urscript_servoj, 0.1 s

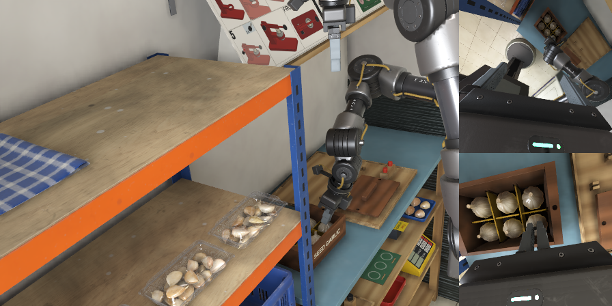R joints 98 17 -119 115 -67 -23 14, 508 -154 926, 34 -5 -94, -13 -99 0, 7. L joints 165 -14 -141 65 -8 94 -127, 427 -42 1463, 0 0 -100, 34 -94 0, 110. Torso joints 788. Base. Camera 53 1015 1811, 49 -75 -45, -86 -49 -12
servoj([1.7074, 0.2936, -2.0807, 2.0107, -1.1746, -0.4099, 0.2411]) # right
rq_move(238) # right
servoj([2.8750, -0.2399, -2.4566, 1.1390, -0.1426, 1.6457, -2.2167]) # left
rq_move(0) # left
set_torso([0.788])
set_base([0.000, 0.000, 0.0000])

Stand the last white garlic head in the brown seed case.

servoj([1.6842, 0.2923, -2.0884, 1.9988, -1.1649, -0.4328, 0.2314]) # right
rq_move(255) # right
servoj([2.8752, -0.2394, -2.4565, 1.1401, -0.1426, 1.6452, -2.2168]) # left
set_base([0.000, 0.000, -0.0001])
